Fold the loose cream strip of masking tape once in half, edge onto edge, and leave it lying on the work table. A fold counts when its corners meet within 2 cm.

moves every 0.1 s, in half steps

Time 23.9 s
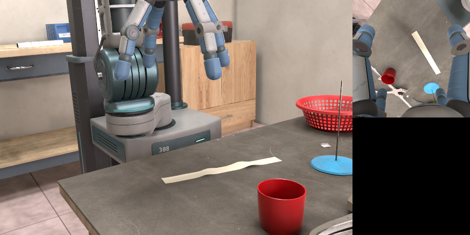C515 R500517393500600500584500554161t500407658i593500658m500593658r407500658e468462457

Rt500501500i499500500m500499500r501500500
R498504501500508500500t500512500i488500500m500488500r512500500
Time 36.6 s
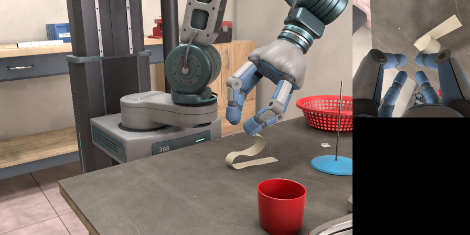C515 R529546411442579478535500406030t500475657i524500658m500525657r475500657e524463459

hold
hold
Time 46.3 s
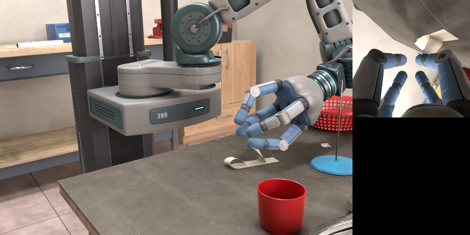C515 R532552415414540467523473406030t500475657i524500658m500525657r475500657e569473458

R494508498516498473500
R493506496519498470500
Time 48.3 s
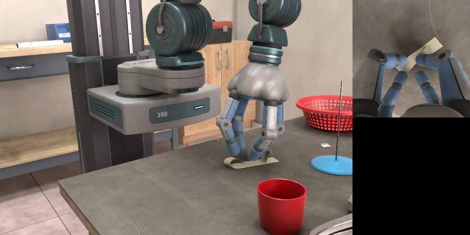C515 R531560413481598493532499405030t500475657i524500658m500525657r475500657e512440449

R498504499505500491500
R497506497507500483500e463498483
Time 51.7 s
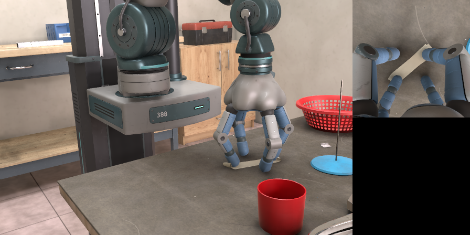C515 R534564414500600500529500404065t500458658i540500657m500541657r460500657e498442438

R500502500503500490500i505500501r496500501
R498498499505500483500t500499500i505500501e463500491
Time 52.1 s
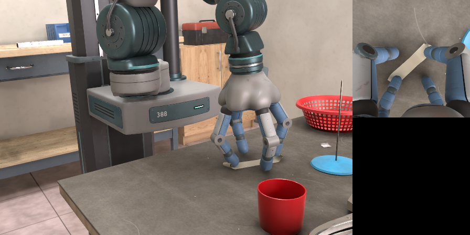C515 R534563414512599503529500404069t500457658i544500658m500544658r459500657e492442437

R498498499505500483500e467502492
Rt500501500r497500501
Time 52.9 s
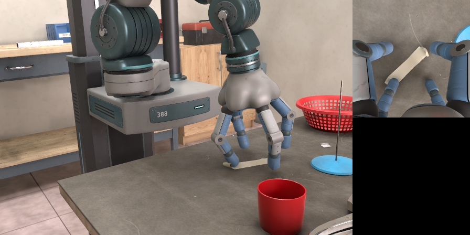C515 R537562415518598505529500404098t500441658i561500658m500558658r447500657e488442437

R512502503503502497500i508500500r472500498
R506502502503502497500i499500500r475500498
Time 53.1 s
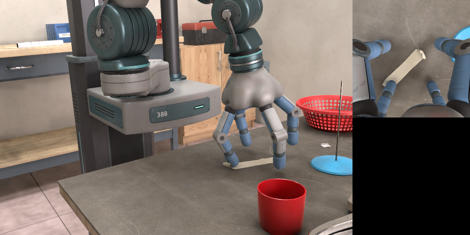C515 R538562415518598505528500404105t500438658i567500657m500562658r439500657e488442437

R506502502501500496500r477500498
R502502501501500496500i497500500r480500498
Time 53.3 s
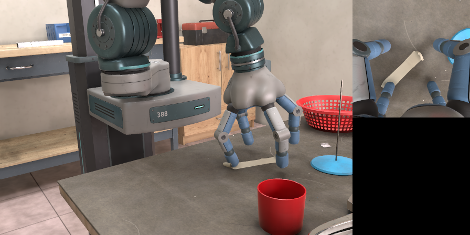C515 R540561415520598506529500404105t500438658i564500657m500562658r434500657e488442437

Ri498500500
Rr485500498
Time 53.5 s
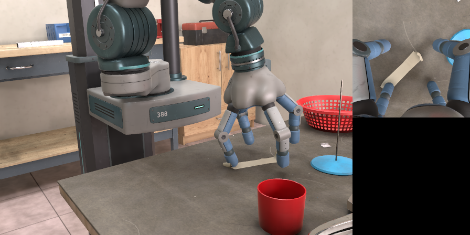C515 R540561415520598506529500404105t500438658i563500657m500562658r432500657e488442437

Rr487500499
Rr488500499
Rr489500499
R493504496r490500500
R490494497r491500500
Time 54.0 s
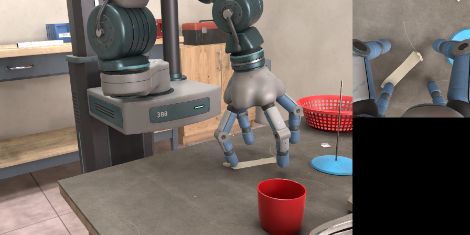C515 R540561415520598506529500404105t500438658i563500657m500562658r433500657e488442437

R488486497r491500500
R481490494r492500500
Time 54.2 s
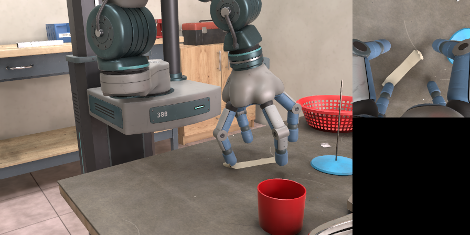C515 R539560415520598506529500404105t500438658i563500657m500562658r431500658e486442437

R479504494r495500499
R483514495r497500499
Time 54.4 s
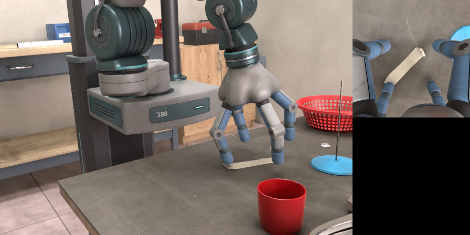C515 R537560415521598506529500404105t500438658i563500657m500562658r433500658e485442437

R487516496r496500499
R490512497
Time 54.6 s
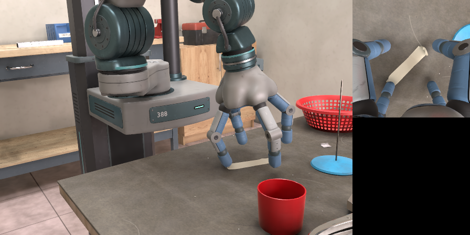C515 R536561414520598506529500404105t500438658i563500657m500562658r436500657e485442437

R494508498
hold
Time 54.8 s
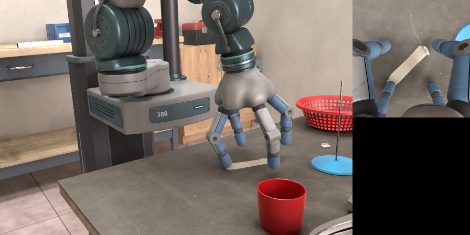C515 R535561414520598506529500404105t500438658i563500657m500562658r438500657e485442437

Rr492500500
R498502499t500494500i505500500m500506500r486500500
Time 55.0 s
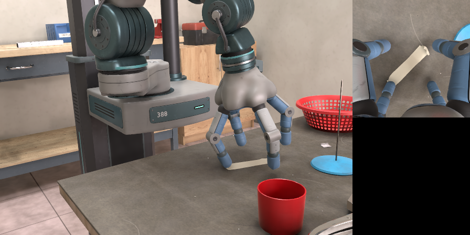C515 R535561414520598506529500404106t500438658i563500657m500562658r438500657e485442437

R498488499499500504500t500493500i506500500m500507500r483500500
R500468500498498508500i506500500r482500499
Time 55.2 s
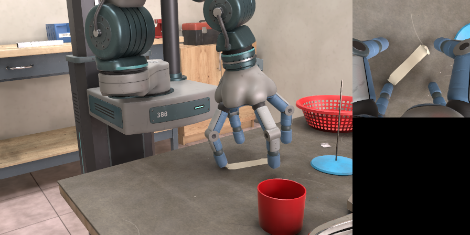C515 R535560414518598505529500404116t500432658i567500657m500567658r426500657e485442437

R508444502497494512500t500497500r493500500
R513428504495494517500r505500500
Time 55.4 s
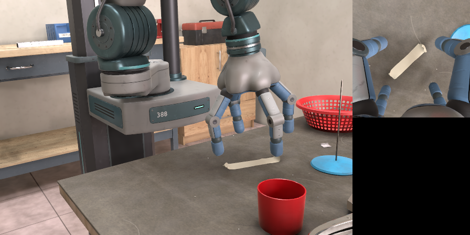C515 R536553415513599504531500405119t500431658i569500657m500568658r422500657e483440440

R521424506494494519500r508500501
R524426509495494517500r507500500
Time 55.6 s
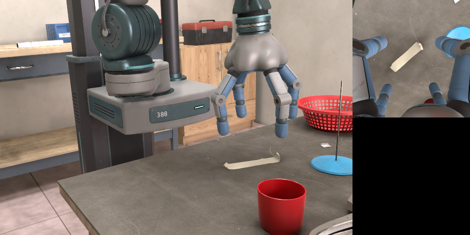C515 R538545415507600503533500406119t500431658i569500657m500569658r428500657e482440444

R524440509496494515500r504500500
R521456508495496511500
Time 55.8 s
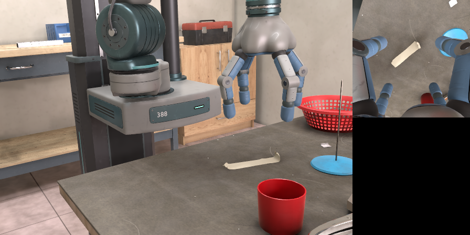C515 R540539416502600501535500406119t500431658i569500657m500569658r430500657e482439445

R513476506
hold
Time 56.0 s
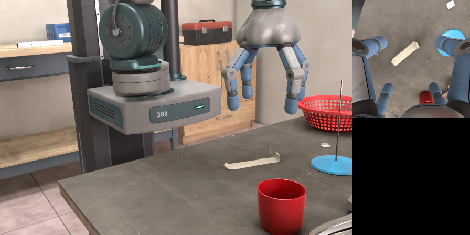C515 R541537417501600500535500406119t500431658i569500657m500569658r430500657e483439446

hold
hold
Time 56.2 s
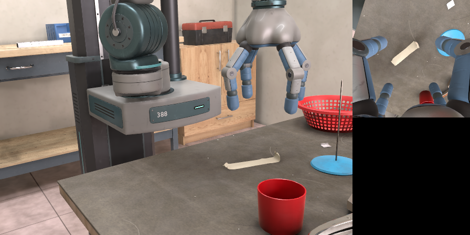C515 R541537416501600500535500406119t500431658i569500657m500569658r430500657e483439446

hold
hold
